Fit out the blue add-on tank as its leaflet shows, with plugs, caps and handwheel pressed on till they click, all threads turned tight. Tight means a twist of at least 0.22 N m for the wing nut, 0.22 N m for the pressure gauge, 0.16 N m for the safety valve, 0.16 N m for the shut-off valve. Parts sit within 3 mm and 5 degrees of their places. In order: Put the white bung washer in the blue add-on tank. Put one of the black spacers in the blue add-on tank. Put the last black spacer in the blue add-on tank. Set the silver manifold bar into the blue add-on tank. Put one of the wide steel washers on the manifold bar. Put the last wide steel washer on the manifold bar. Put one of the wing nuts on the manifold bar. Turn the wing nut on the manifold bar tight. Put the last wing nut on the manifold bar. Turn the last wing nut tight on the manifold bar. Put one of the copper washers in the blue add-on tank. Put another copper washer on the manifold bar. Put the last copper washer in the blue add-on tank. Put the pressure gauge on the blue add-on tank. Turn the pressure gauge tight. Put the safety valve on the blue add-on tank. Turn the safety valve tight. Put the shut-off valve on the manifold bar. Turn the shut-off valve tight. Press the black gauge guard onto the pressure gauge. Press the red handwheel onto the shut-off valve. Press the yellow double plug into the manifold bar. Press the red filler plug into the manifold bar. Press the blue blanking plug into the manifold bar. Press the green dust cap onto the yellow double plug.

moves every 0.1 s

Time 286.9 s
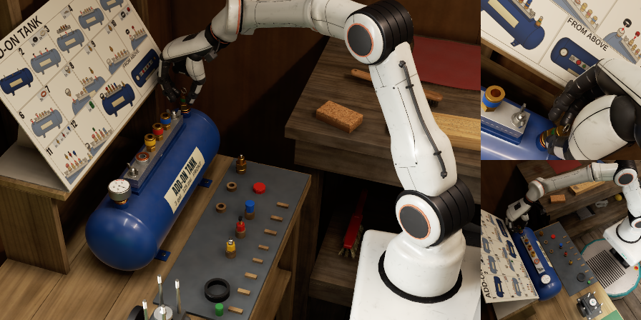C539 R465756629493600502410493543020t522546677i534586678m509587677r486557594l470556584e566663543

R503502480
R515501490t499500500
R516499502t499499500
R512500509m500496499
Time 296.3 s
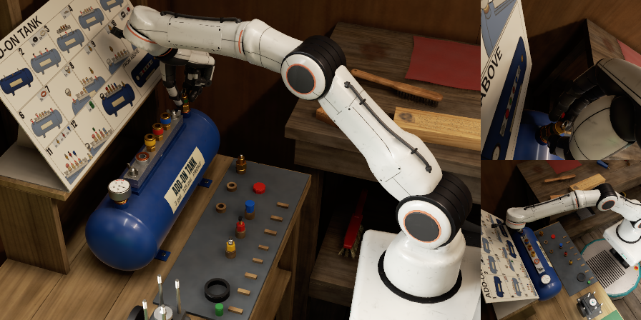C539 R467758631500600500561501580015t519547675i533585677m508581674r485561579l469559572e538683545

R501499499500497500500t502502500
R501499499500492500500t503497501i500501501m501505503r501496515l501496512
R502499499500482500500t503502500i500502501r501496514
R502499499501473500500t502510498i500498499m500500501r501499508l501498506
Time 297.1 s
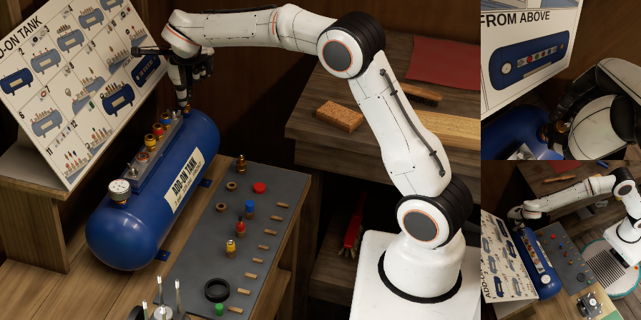C539 R467758631502600499489501599009t524551675i533581676m508581676r486557587l470557578e553667538

R502497501501466502500t498506499i500501500m501500500l500501497
R502497501501470502500t497503499i500502500m501501500r500501496l500501497
R502498501500473501500t497501500i500503501m500503501r500501496l500501497
R502498501500475501500t497500500r500502498l500501499
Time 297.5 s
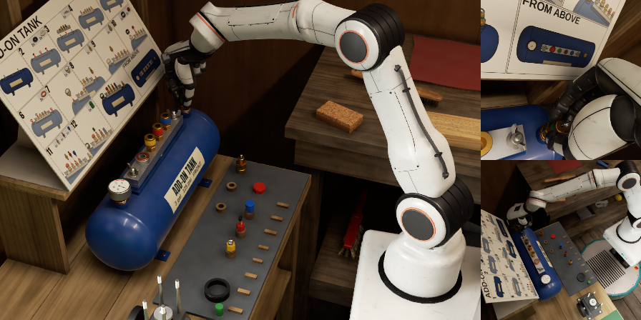C539 R467758631502600500446501584013t524549676i533584677m509583677r486559582l469558574e561663538

R502498501500478502500t498499500i501502501m500502501r500501501l501500501
R502498501499478502500t498498500i501502501m500502501r500498511l501497509
R501498500499478501500t498498500r500498510
R501499500499478501500i500501500
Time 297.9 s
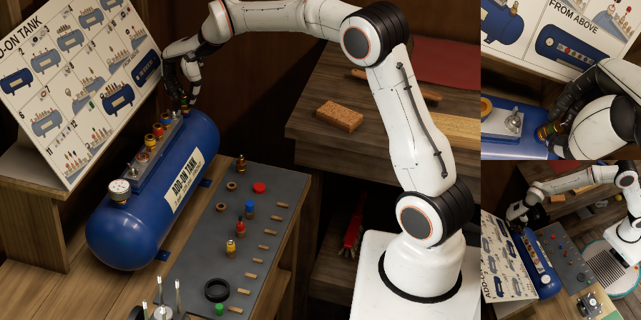C539 R467758632502600500421501561018t521547676i534586678m509585678r486557592l470555583e563663541

R500499499499478501500r500500503l500500503
R501499499499481502500t500504500i500495500m500496500
R501499499500490502500t501505500m500495500
R501499499499497501500i500495500m500495500
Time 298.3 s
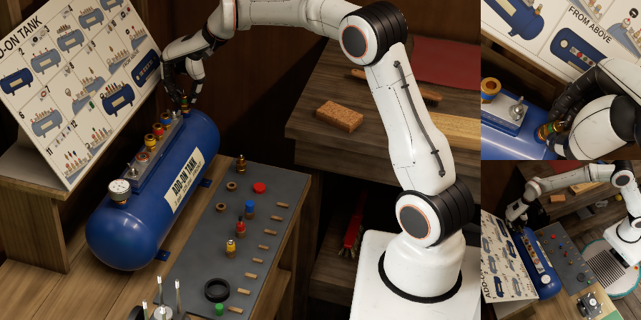C539 R467758632500600501410500543012t521548677i534583679m509582678r486557593l470556585e564665545

Rt500499500i500499500m500495500
Rm500495500
Rm500495500
Rt501503499i499497499m500499499
Rt502516496i498492498m500495497r500500498l500500498
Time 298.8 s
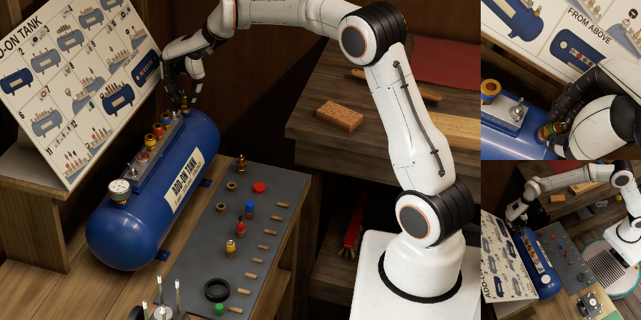C539 R467757632500600499409500542011t521547677i534582678m509577678r486557593l470556585e564665546

Rt503526491i497487495m499490494r500500496l501500496
Rr500500496l501501496
Rt503524492i498487496m499489495r500500496l501501496
Rt503524491i498487495r500500496l501501496
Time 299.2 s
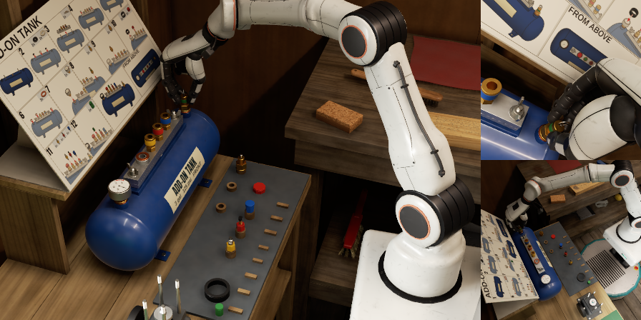C539 R467758632500600499409501543006t521550676i534581678m508575677r486557589l470556580e564665546

R500498499501503500500t504528490i497485495m500489495r500501496
R500499499501512500500t504532488i496484494m500490495r500501496l500501497
R500499499500520500500t504534487i496482493m500491495r499501496l500501497
R500499498500522500500r499501496l500501497
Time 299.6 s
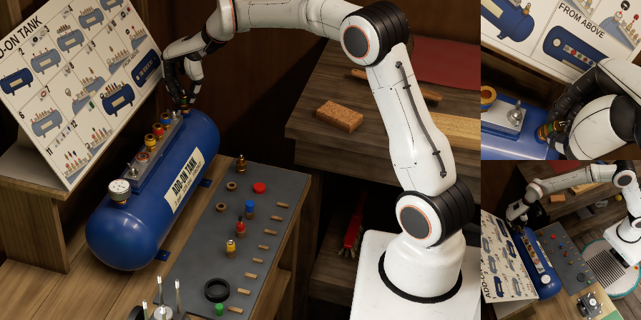C539 R467758632500600499418501557004t521551676i534580678m508573676r486558584l470558576e564663543

R500499498501522500500r499501497l500501497
R499499498501522500500r500502497
R499499498501523499500
R499499498501523499500
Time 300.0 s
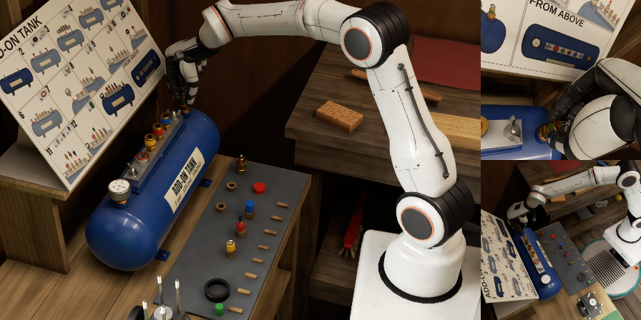C539 R468758632500600499442501581004t521551676i535580678m508573676r486560580l469559573e563662539

R499499499501524499500r499502499l500501499
R499499499501526499500
R499499499501528499500
R499499499501528499500
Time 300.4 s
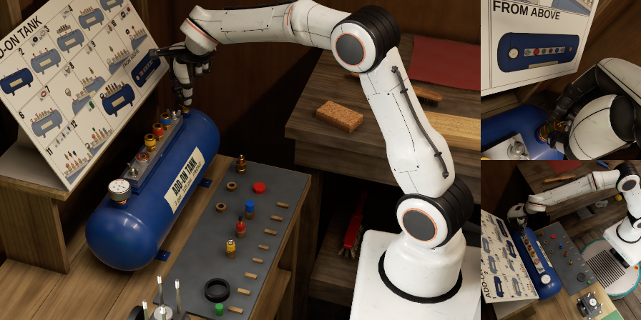C539 R468758631499600499477501597004t520551676i535580678m508573676r485561579l469560572e558664537

R499499499501520499500
R499499500501508499500
hold
R499499500
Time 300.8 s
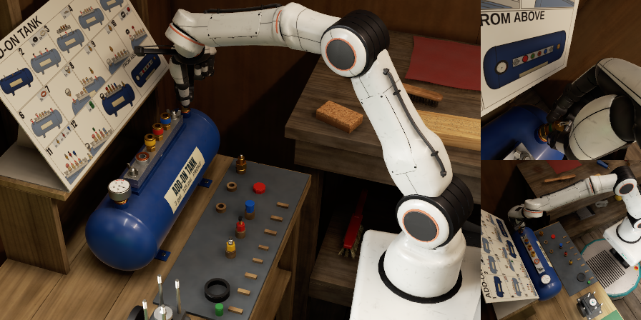C539 R468758631500600499495501600004t520551676i535580678m508573676r485561579l469560572e555666538

hold
R499499500501507500500
R499499500501517500500
R499499500500522500500
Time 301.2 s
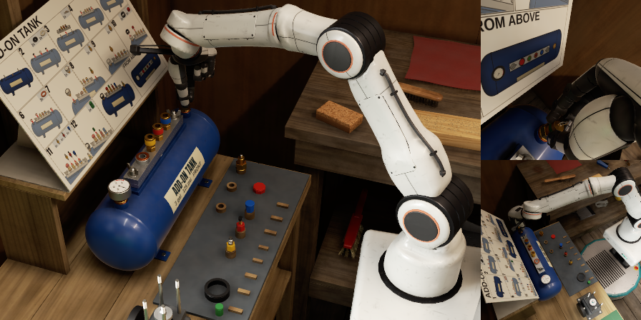C539 R468758631500600500507500600004t520551676i535580678m508573676r485561579l469560572e552667538

R499499500500523500500
R499499500500523500500
R499500500500522500500t506533486i495481492m499491496
R499500500501523500500
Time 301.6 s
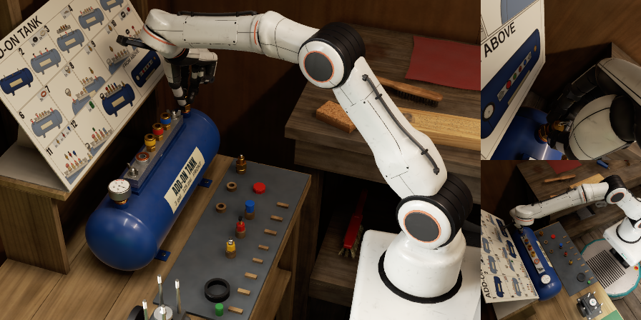C539 R467758631499600499541501591004t520551676i535580678m508573676r485561579l469560572e544675541

R499500500501523499500
R500500500500516499500
hold
hold
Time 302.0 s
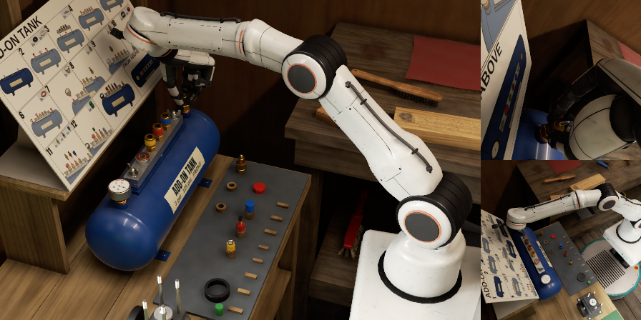C539 R467758631500600500560500580004t520552676i534580678m507573676r485561579l469560572e538682544

R501500501500500500500t506529489i496482493m500492496
Rt503514496i498492497m500496498
Rt500499500i500501500m500501500
hold
R500500500t500499500i500502500m500502500
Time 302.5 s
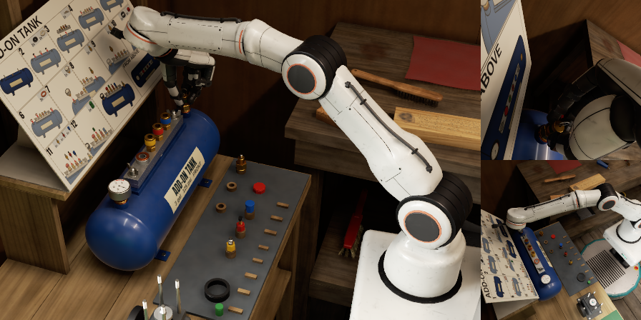C539 R467758631500600500560500580007t519549676i534581678m507574676r485561579l469560572e538682544

Rt500499500i500502500m500503501
Rt501497500i500504500m500505501
Rt502494500i499507500m501515502r500498506l501498505
Ri499505500m502518502r500498505l500498504
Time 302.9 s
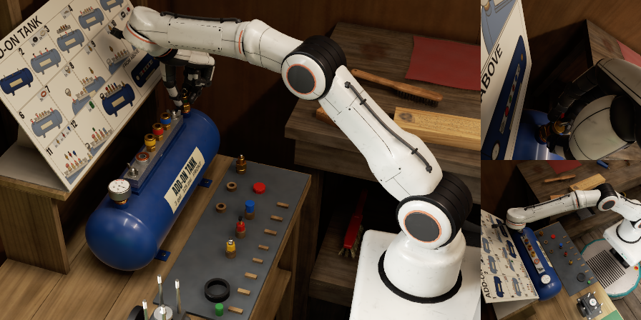C539 R467758631500600500560500580016t520546676i534586678m507580677r485560581l469559573e538683545

Rt501498500m502514501r500497509l501497508
Rt501501500m501503500r500500506l500499503
R501499498500498500500m500497500r500500505l502497505
R501499499500495500500t500502500i500498500m500499500r500499505l501499505
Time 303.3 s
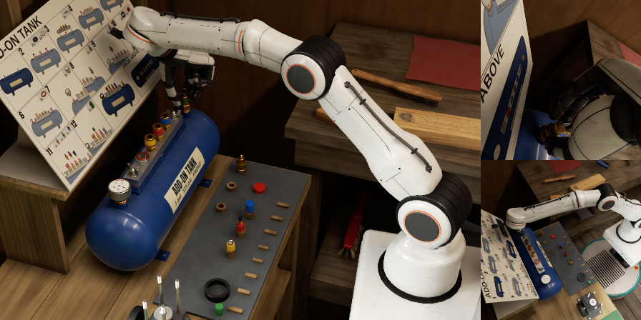C539 R467758631500600500559500580024t521544676i533588678m509591678r486559590l469556580e538682545

R502499499500486500500t500503500m500496500
R502498499500475500500t500505499i500497499m500498499r500499502l500501502
R501497499500468501500t500499500i500499500m500499500r500500501
R501498499500464501500t500502500i500498500m500499500
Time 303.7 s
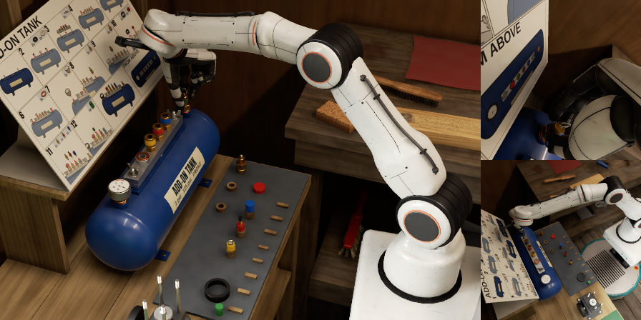C539 R467758631501600499529501596019t521547676i533586678m509588677r486557593l469556584e546673541

R502498499500462501500t501508498i500495499m500496499r500500498l501500498
R502498498501462501500t501516495i499492497m499492497r500500496l501501496
R502497499501465502500t500499500i500502500m500499500r500500501l501500501
R501497500500470502500l500500502
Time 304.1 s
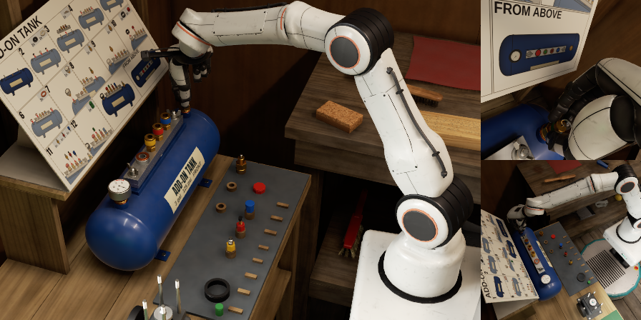C539 R467758631502600500473501596011t523550675i533582677m509583676r486557591l470556582e558664538

R502497501500472502500t498496501i501505501m500504502r500500503
R502498500500474502500t498498501i501502501l500500501
R501498500500477502500
R501499499499478501500t500501500i500499500
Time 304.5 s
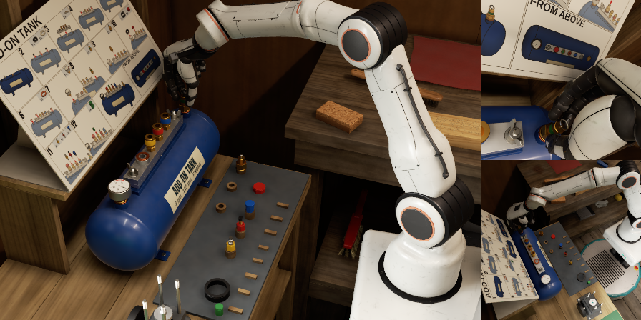C539 R467758631501600500438501578020t521545677i534587679m509586678r486557594l470556585e562662539

R501499500499478501500
R501499500499478501500
R501499500499478501500
R501498499499480502500t500502500i500497500m500498500
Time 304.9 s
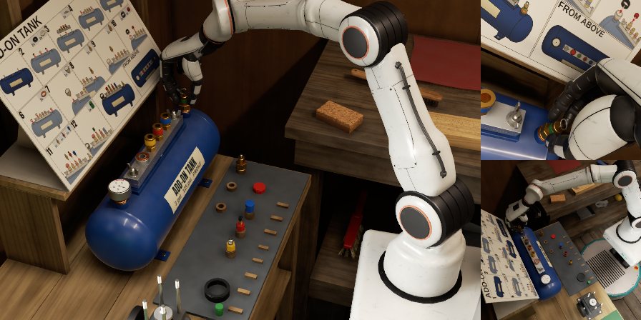C539 R467758632502600500415501553018t521546677i534586678m509586678r486557594l470556585e563664543

R501498499499487502500t500501500i500495500m500495500
R501499499t501500500i500494500
Rt500499500i500494500m500495500
Ri499499500m500495500
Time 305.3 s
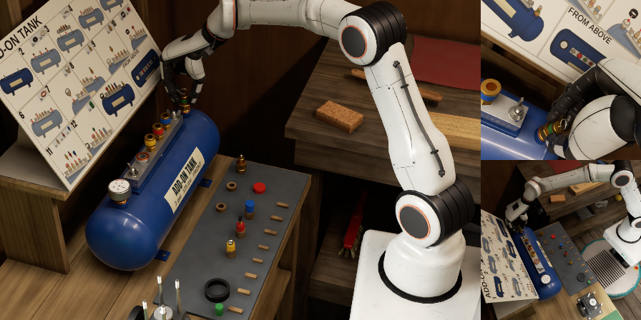C539 R467757632500600500410500543013t521546677i534581679m509581678r486557594l470556585e564665545

R501499499500500500500m500495500
Rm500495500
Rt500504499i500496499m500499499
Rt501514496i499491497m500495497r500500497l501500497
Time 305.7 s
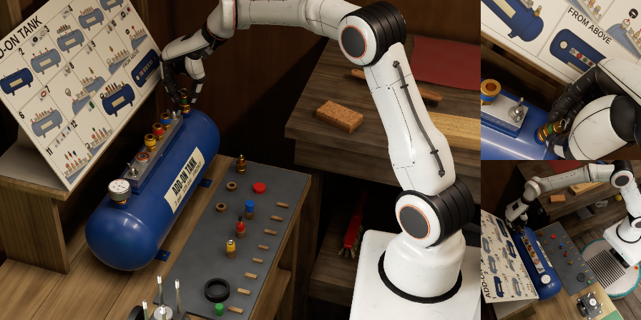C539 R467757632500600500410501543010t521547676i534580678m509577678r486557594l470556585e563665546

Rt502521494i498488496m500492495r500500496
Rt502524492i497487495m499490495r500500496l501501496
Rr500500496l501501496
R501499499500501500500i497486495m499490495r500500496
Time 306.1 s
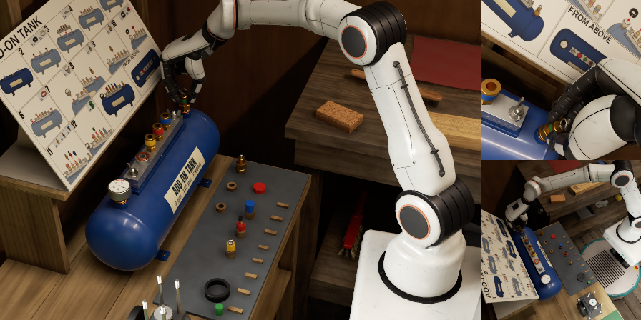C539 R467758632500600499410501543006t521550676i534580678m508575677r486557589l470557579e564665546

R501499499501509500500t503523492m500491496r500501496l501501497
R501499499501518500500m500492496r500501496l500501497
R500499498500522500500t503525491i497485494m500492496r500501496l500501497
R500499498500522500500t503528490i496484494m499490495r500501496l500501497
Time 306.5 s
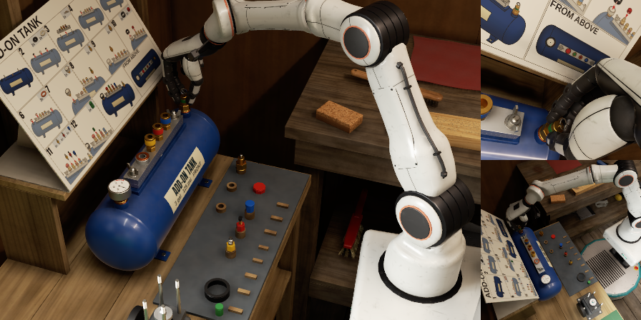C539 R467758632500600499424501565006t521550676i535579678m509574677r486558584l470558576e564663542

R500499498501522500500t504533487i495481493m499488494r500501496l500501497
R500499498501522499500l500501497
R500499498501523499500t506533487i496482492r499502498
R500499498501524499500i496482492
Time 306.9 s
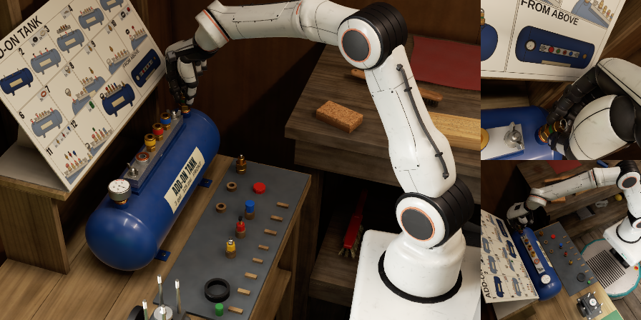C539 R467758632499600499450500587005t518550676i534578678m508574677r486559580l469559572e562662538

R500499499501526499500
R500499499501528499500t509533487r500502499
R500499499501529499500
R501499499500524499500
